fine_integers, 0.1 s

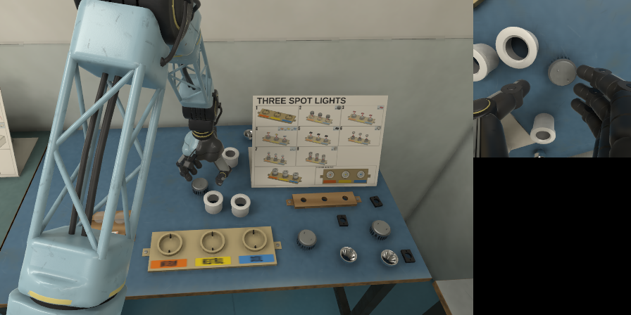R 677 -170 71, 1 0 -100, 51 86 0, 68, tips 0 -47 176, 30 44 178, 0 44 178, -30 44 178. Base. Camera -16 -194 873, 69 -7 -72, -8 -100 2
67703,-17046,7112,8351,30209,-41,6779,0,-4678,17596,3034,4431,17798,0,4431,17797,-3034,4432,17797,0,0,0

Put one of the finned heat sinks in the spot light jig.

67679,-17027,6816,8316,30239,-43,6799,0,-4644,17658,3034,4433,17849,0,4433,17848,-3034,4434,17848,25,0,-5
